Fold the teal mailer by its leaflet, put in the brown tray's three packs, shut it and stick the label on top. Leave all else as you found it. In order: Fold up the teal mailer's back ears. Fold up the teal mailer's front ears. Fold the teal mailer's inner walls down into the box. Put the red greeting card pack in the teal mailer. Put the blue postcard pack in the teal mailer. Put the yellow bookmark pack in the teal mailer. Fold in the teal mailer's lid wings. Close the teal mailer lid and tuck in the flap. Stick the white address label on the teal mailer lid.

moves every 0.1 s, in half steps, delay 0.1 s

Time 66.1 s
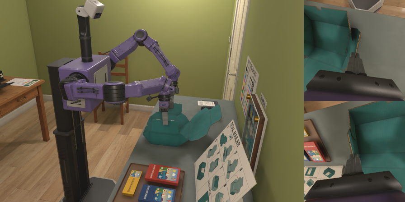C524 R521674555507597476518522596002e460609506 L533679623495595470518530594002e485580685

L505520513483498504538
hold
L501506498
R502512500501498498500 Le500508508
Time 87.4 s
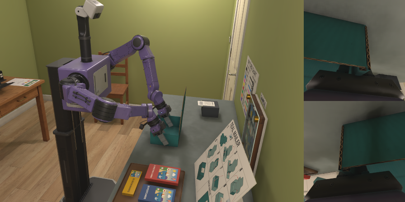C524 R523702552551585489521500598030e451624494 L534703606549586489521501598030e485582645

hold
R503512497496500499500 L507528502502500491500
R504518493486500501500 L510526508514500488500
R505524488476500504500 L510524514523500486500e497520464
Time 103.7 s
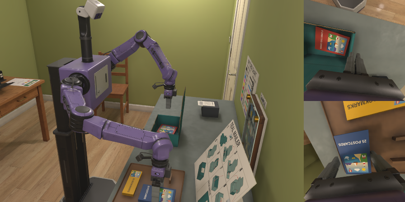C524 R507697449496599483523517596094e429628480 L527675608502599510521490597008e487579663

R500510498525500494500 L486614485e521556437
R500510502527500493500 L496620501e528562462
R500506502519500495500 L500602508e526556479
R500504502512500497485 L500576508e519542487
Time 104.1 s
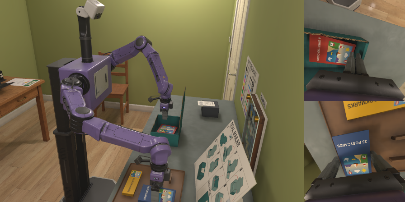C524 R506699449499600495523505597094e429629480 L523691602504598521520479596008e489586649

L501542506
L499520504
hold
R500494500 L500504502500500500504
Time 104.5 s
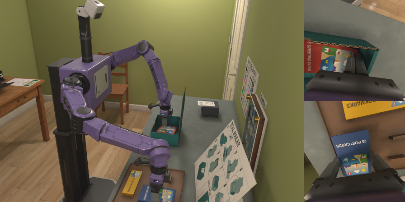C524 R507699449500600500523500597089e430629481 L523701603504598520520479596008e491591647

R500466500
R502432500 L500504498500500500505
R502406500 L499504496
R500400500 L500504498500500500504
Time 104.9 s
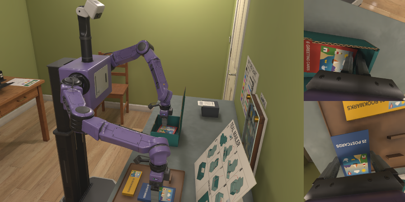C524 R506695449500600500523500597089e429627480 L523701603505598520521480596015e491591647

R500426502 L499504496
L499504496
hold
L499500496
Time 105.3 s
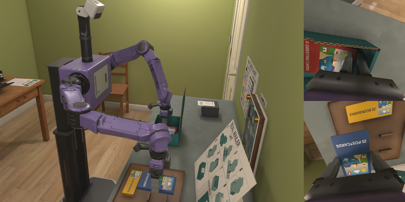C524 R506682449500600500523500597089e428623479 L523701602505598520520480596018e491591647

L499480494
L499452494
L498414492
L497388495500500500521e476444529
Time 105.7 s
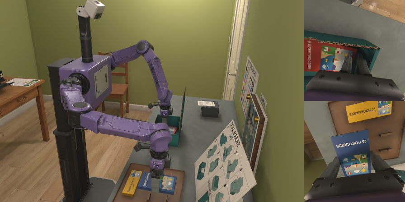C524 R507682449500600500523500597089e428623479 L523698601505598520521479596019e490590647

L503382505496500501500
L513390519488500503500
L533418547475500506500
L548442575463500509500
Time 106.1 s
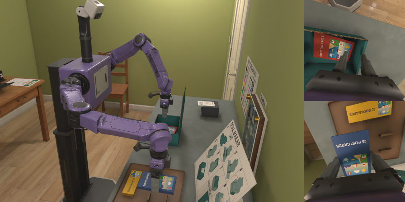C524 R506682449500600500523500597089e428623479 L524678602504599516521483596040e486579657

L559462596453500512500e508516671
L563468604450500513500e504538678
L564472606450500513500e496556670
L563472604449500511500
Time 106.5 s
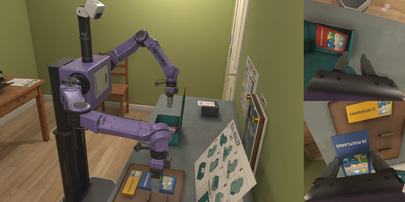C524 R507682449500600500523500597089e428623479 L532672615499600495521506598040e487581678

L563472604449500511500
L560474598451500510500
L543482574465500507500
L525492541
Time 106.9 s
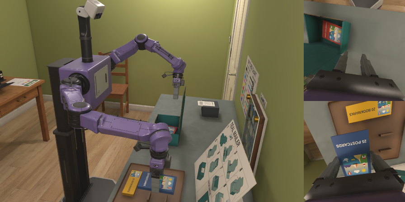C524 R506682449500600500523500597089e428623479 L542667631493594466520535592040e484591701

hold
hold
L500498498
hold
